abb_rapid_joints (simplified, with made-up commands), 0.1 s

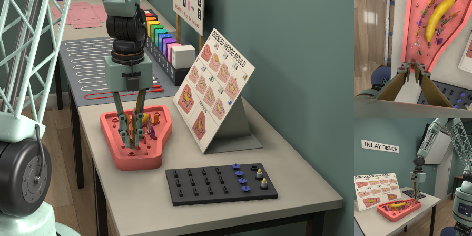R joints 34 32 125 0 24 -33, 532 -341 883, -1 0 -100, 0 -100 0, 12. Torso joints 76. Base. Camera -959 -50 1653, 87 -25 -42, -28 -96 0
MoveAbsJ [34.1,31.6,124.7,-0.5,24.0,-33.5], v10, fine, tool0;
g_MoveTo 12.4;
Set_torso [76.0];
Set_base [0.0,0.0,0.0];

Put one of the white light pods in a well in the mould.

MoveAbsJ [34.1,32.7,125.3,-0.6,21.9,-33.4], v150, fine, tool0;
g_MoveTo 0.0;
Set_base [-0.1,0.0,0.0];
